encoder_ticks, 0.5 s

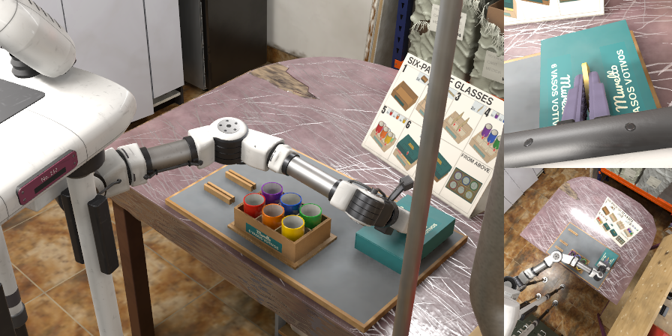R joints 28 92 98 72 140 82 -93, 683 -607 96, 78 -21 -59, -26 -97 1, 5. Torso joints 563. Base. Camera -666 -967 1175, 71 41 -57, 50 -87 -1
2372,3093,3161,2871,3640,2983,988,5,563,0,0,2048

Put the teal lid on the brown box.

2248,3174,3084,3041,3574,2967,1088,0,562,0,0,2048
